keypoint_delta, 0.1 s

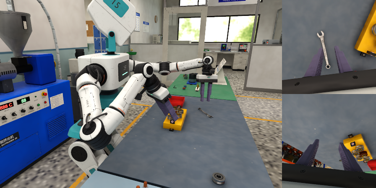R 137 335 800, 49 84 25, -46 0 89, 60. L 431 386 1190, -2 99 -11, -99 -3 -15, 34. Base. Camera 497, 0 28 96, 100 0 0

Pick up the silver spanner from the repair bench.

R500500500 L506503510504504521504500523 B500500500
